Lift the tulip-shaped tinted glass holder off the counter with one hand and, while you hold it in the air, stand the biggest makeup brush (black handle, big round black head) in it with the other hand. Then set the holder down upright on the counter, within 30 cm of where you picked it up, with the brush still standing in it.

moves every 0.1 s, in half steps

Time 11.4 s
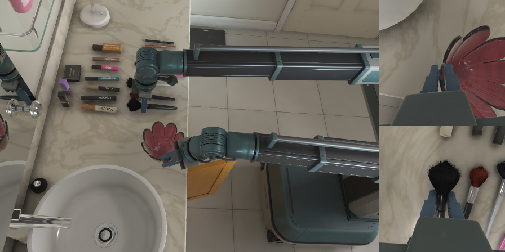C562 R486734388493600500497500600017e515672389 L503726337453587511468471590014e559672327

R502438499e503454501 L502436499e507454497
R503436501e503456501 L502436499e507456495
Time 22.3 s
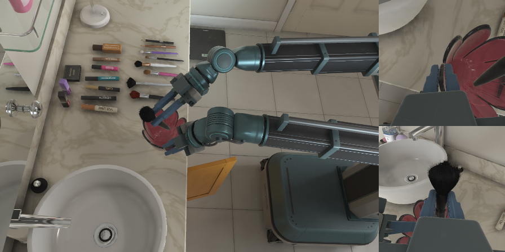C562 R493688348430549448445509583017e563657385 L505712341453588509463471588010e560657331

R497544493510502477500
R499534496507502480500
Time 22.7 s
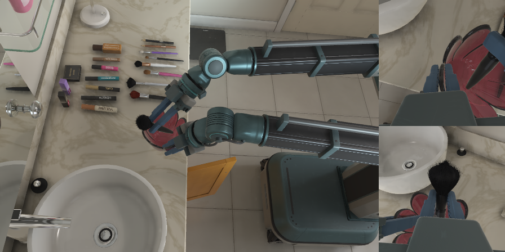C562 R493695348437560452447512584017e557657382 L505712341453588509463471588010e560657331

R502500499502500499500
hold
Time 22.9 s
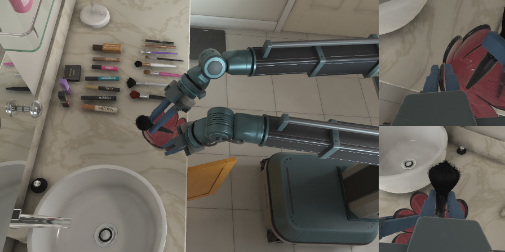C562 R493696348437561452447512584017e557657381 L505712341453588509463471588010e560657331

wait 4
R504496500
hold
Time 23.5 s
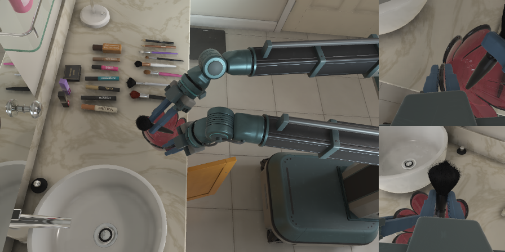C562 R493696348437561452447512584017e557657381 L505712341453588509463471588010e560657331

hold
hold
R500500496499500498500
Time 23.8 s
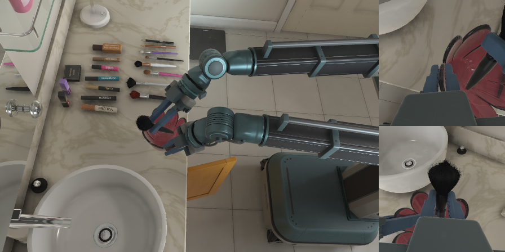C562 R493696348437561452447512584017e557657381 L505712341453588509463471588010e560657331

R499504492500502496500
R498506490502502495500
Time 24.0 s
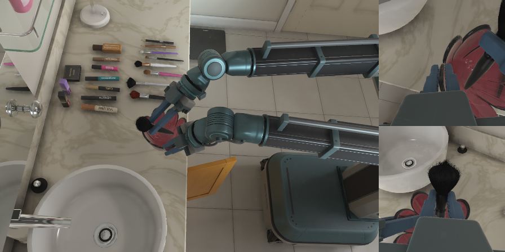C562 R493697347438562452448513585017e556657380 L505712341453588509463471588010e560657331

R499506492502500495514
R500502496503500497500
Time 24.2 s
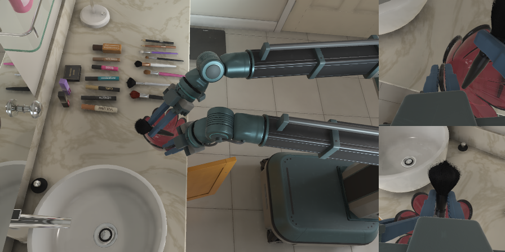C562 R492698346439564453449513585017e555657379 L505712341453588509463471588010e560657331

hold
hold
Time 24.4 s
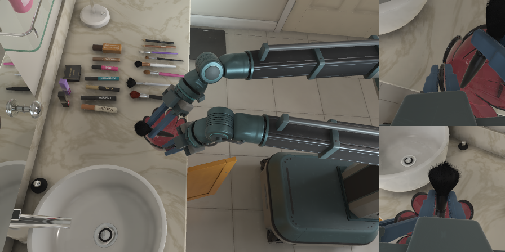C562 R492698345439565454449512585027e555657378 L505712341453588509463471588010e560657331

R503496501
hold
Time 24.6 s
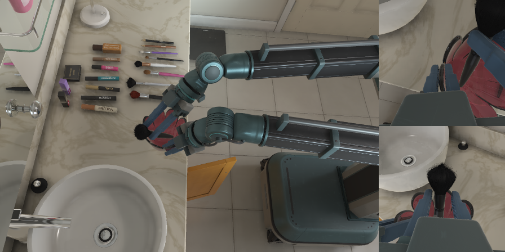C562 R492698346439565454449512585031e555657378 L505712341453588509463471588010e560657331

hold
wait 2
R518490512500498504500
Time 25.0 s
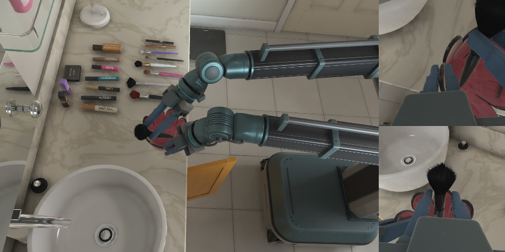C562 R492698346439565454449512585031e555657378 L505712341453588509463471588010e560657331

R536482527499498509500
R554476541499496513500
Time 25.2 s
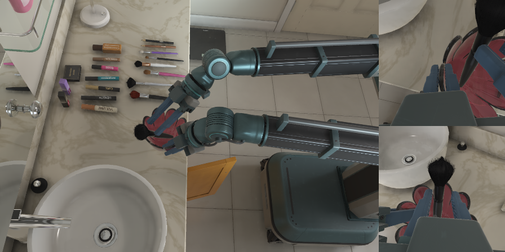C562 R497696349437562453447511584031e559657381 L505712341453588509463471588010e560657331

R563472546498494516500
R566470549498494518500
